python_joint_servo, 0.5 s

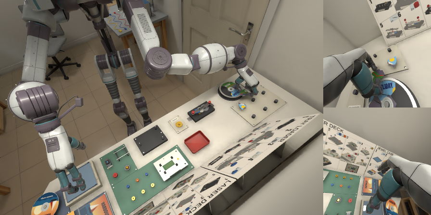R joints 59 20 -37 93 25 -93 35, 798 -92 292, 0 0 -100, 100 0 0, 119, tips 21 -14 152, 30 130 154, 6 130 155. L joints 72 2 105 96 -25 -69 -79, 484 741 42, 4 1 -100, -82 -57 -4, 16, tips 25 -31 134, 26 -82 135, 8 -54 84. Torso joints 568. Base. Camera 1064 196 849, -61 5 -79, 21 97 -11
right.servo_j([1.025, 0.351, -0.641, 1.617, 0.434, -1.621, 0.615])
right.gripper.move(0.119)
right.move_thumb(0.021, -0.014, 0.152)
right.move_index(0.030, 0.130, 0.154)
right.move_middle(0.006, 0.130, 0.155)
left.servo_j([1.259, 0.031, 1.824, 1.667, -0.429, -1.204, -1.377])
left.gripper.move(0.016)
left.move_thumb(0.025, -0.031, 0.134)
left.move_index(0.026, -0.082, 0.135)
left.move_middle(0.008, -0.054, 0.084)
torso.move(0.568)
base.move(0.000, 0.000, 0.000)

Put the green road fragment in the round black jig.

right.servo_j([1.023, 0.351, -0.642, 1.615, 0.434, -1.619, 0.616])
left.servo_j([1.579, -0.069, 2.182, 1.943, -0.457, -0.694, -1.264])
left.gripper.move(0.013)
left.move_thumb(0.025, -0.033, 0.133)
left.move_index(0.026, -0.079, 0.135)
